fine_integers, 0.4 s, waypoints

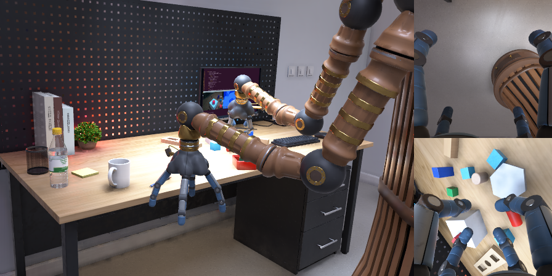R 444 -871 872, 1 -54 -84, 70 61 -38, 64, tips 0 -42 179, 42 0 179, 0 42 179, -42 0 179. L 587 -29 790, 0 0 -100, 0 -100 0, 195, tips 0 110 179, 110 0 179, 0 -110 179, -110 0 179. Camera 434 1102 1279, 9 -97 -23, -99 -10 5
44393,-87096,87191,10630,26166,-7563,6374,0,-4167,17877,4176,37,17854,37,4167,17856,-4187,2,17873,58689,-2869,78977,-31395,-6,33,19540,0,10978,17881,10985,0,17878,0,-10985,17878,-10984,2,17878

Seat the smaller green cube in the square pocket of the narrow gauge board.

44405,-87128,87131,10637,26182,-7562,6433,0,-4193,17886,4209,37,17865,36,4204,17868,-4209,2,17862,58617,-2868,72076,-31405,-7,17,19540,0,10978,17881,10985,0,17878,0,-10985,17878,-10984,2,17878
